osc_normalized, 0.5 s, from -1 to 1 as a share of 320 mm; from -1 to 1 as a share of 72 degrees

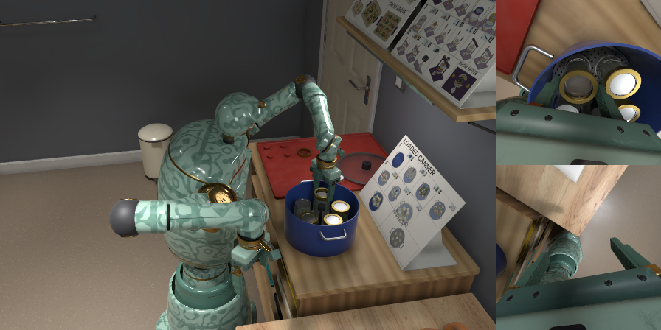R 229 -419 195, 0 0 -100, -48 -88 0, 110. L 441 63 126, -1 0 -100, 61 -79 0, 63. Base. Camera 319 -1267 1100, -9 83 -54, 99 10 -1

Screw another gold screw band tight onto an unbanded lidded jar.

[0.000, 0.000, 0.000, 0.000, 0.000, 0.000, -1.00, 0.000, 0.000, -0.038, 0.000, 0.000, 0.000, 0.03, 0.000, 0.000, 0.000]
